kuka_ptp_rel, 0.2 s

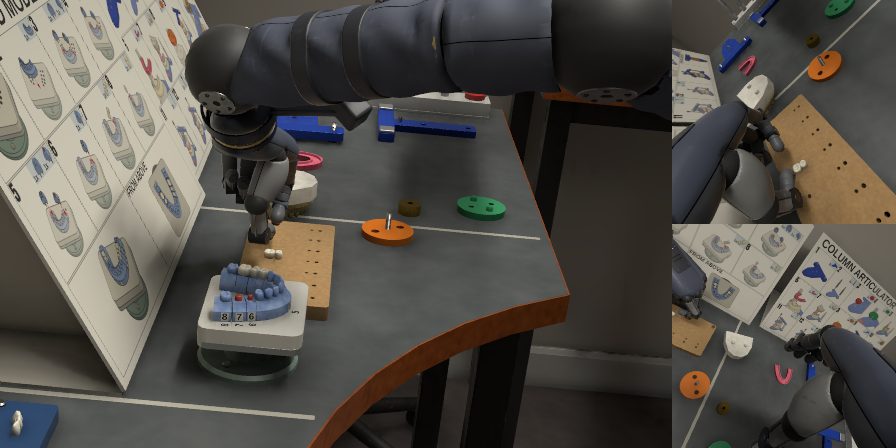R joints 119 11 -79 103 -96 101 -89, 439 49 241, 0 0 -100, 100 0 0, 96, tips 15 -12 123, 21 106 124, 4 106 125, -13 107 122, -28 104 102. L joints -64 135 47 76 156 -64 -86, 562 247 37, -1 -5 -100, 2 100 -5, 10, tips 18 -29 107, 18 -65 108, 6 -44 74, -10 -40 66, -21 -39 59. Torso joints 570. Camera 361 1225 472, 13 -91 -39, -98 -17 9

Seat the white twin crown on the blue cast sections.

R: PTP_REL {A1 -0.02, A2 -0.02, A3 -0.02, A4 -0.06, A5 -0.02, A6 -0.02, A7 -0.04}
L: PTP_REL {A1 -1.36, A2 0.03, A3 0.16, A4 0.01, A5 -0.46, A6 1.00, A7 -1.16}
L: GRIP(10.3)
